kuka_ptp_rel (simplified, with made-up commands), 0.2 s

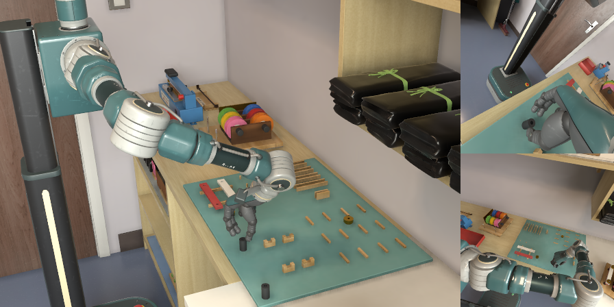R joints 57 84 -83 83 122 -83 -126, 335 -440 58, 0 0 -100, -44 90 0, 28, tips 15 25 124, 23 68 126, 7 68 126, -10 40 66, -21 40 59. Torso joints 710. Base. Camera -57 -1569 833, 28 86 -43, 94 -33 -4

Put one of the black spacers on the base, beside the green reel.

PTP_REL {A1 0.04, A2 -0.16, A3 0.08, A4 0.07, A5 -0.06, A6 0.03, A7 0.27}
